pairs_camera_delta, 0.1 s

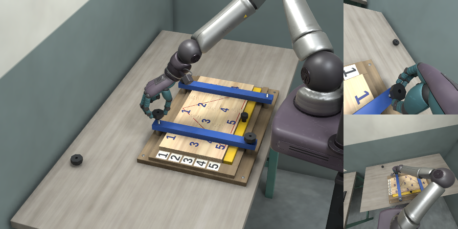R -46 -6 1797, 3 81 58, -98 13 -13, 32, tips 15 23 124, 23 70 125, 7 70 125, -11 43 56, -22 42 51. Base. Camera 1148, -2 -81 -59

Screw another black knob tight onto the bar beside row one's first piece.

position x=+0 y=+1 z=+1 grip=-15 thumb thumb_x=+1 thumb_y=+17 thumb_z=-4 index index_x=-1 index_y=-9 index_z=-2 middle middle_x=+0 middle_y=-9 middle_z=-3 ring ring_x=+0 ring_y=+0 ring_z=+0 little little_x=+1 little_y=+0 little_z=+0 | base forward=+0 left=+0 turn_left=+0.0
